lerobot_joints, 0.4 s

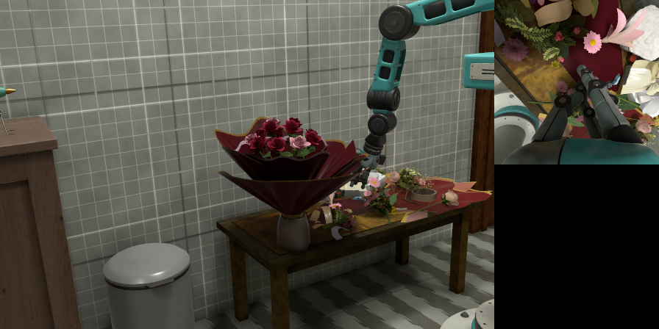R joints -27 96 82 1 -18 48, 479 221 114, 32 13 -94, 89 -39 25, 0, tips 0 20 115, 19 8 131, 0 26 130, -19 3 130. Camera -714 1235 604, 86 -43 -25, -46 -89 -6
{"j1.pos": -26.5, "j2.pos": 96.1, "j3.pos": 81.8, "j4.pos": 1.5, "j5.pos": -18.3, "j6.pos": 48.3, "grip.pos": 0, "thumb_x.pos": 0.0, "thumb_y.pos": 20.2, "thumb_z.pos": 114.5, "index_x.pos": 19.3, "index_y.pos": 8.1, "index_z.pos": 130.9, "middle_x.pos": 0.0, "middle_y.pos": 26.4, "middle_z.pos": 130.4, "ring_x.pos": -19.3, "ring_y.pos": 2.6, "ring_z.pos": 129.7}

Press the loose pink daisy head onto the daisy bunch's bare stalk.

{"j1.pos": -25.8, "j2.pos": 99.5, "j3.pos": 75.2, "j4.pos": 0.7, "j5.pos": -18.4, "j6.pos": 29.1, "grip.pos": 0, "thumb_x.pos": 0.0, "thumb_y.pos": 26.2, "thumb_z.pos": 108.6, "index_x.pos": 19.3, "index_y.pos": 8.3, "index_z.pos": 130.7, "middle_x.pos": 0.0, "middle_y.pos": 19.3, "middle_z.pos": 129.7, "ring_x.pos": -19.3, "ring_y.pos": 7.5, "ring_z.pos": 130.3}
